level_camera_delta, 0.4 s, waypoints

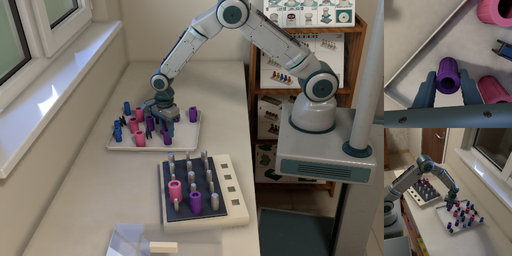R -131 789 1232, 0 100 -1, -71 0 71, 32. Base. Camera 841, -2 53 85, 100 5 0

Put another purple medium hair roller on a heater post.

R500460500500499500492 B500500500
